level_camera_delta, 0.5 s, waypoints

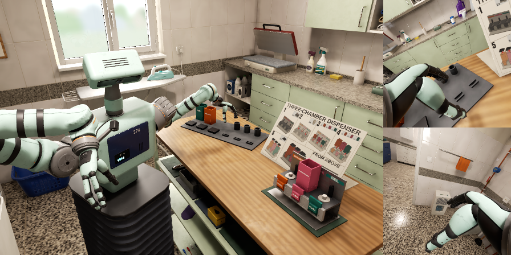R -214 421 533, 46 88 -12, -6 -11 -99, 81, tips 13 -10 103, 18 89 104, 3 90 105. L 195 604 1375, 23 94 -26, -77 1 -64, 72, tips 13 3 104, 18 -82 106, 3 -81 105. Base. Camera 760, -1 43 90, 100 3 0

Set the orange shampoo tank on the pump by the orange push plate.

R500500500 L436502682500490500499t500500500i500501500m500500500 B500500500
